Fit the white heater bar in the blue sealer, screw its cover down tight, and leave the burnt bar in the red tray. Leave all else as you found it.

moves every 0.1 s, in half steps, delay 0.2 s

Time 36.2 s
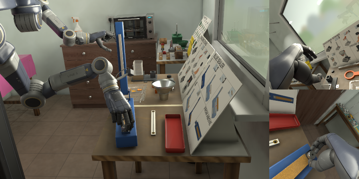C523 R482619454501600501550500413023t514528624i524568625m506566625r491540562l479539556e395590480 L465572596567571522433571478048t515485624i524422625m506421625r490460566l479461559e362512621

Rt501509498i499497500m500497499r500500498l500501498
Rr500500497l501500497
R498500498500470500500t501506499i500498500m500499500
R498502498502426500500m500498499r500500497l500500498
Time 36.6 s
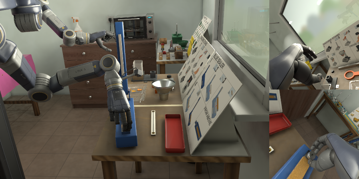C523 R483619454500600500526500403022t515529624i523569625m506563625r490541566l479539559e399587483 L465572595567571522433571478048t515485624i524422625m506421625r490460566l479461559e362512621

R498500496502400500500t500506499i500499500m500497499r499500497l500500498
R500500496500392500500t499507498i500498500l500500498
R500500498500394500500t499509497m500496498r500500497l500501498
R500500500502396500500t499510497i500497499m500495498l500501498
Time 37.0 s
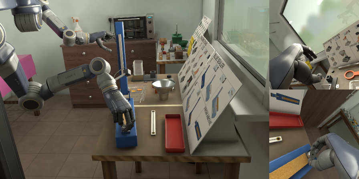C523 R482619455500600500567501426020t516531624i523567625m506564625r490540562l479539556e390595474 L465572596567571522433571478048t515485624i524422625m506421625r490460566l479461559e362512621

R500500500502398500500t499511497r500501497l500501498e503508468
R498498500502400498500t499511497i499496499m500493498r500501497l500501498
R498500500502400498500l500501498
R498500502502398500500r500501498
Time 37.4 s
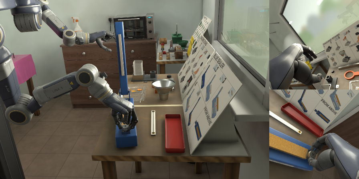C523 R482619454499600500599501487019t515531624i524566625m506564625r490540559l479540554e387599461 L465572595567571522433571478048t515485624i524422625m506421625r490460566l479461559e362512621

R498500502502396500500
R498500502502394500500e599468503
R496500502500392500500i500497499r499501499
R496500502500390500500
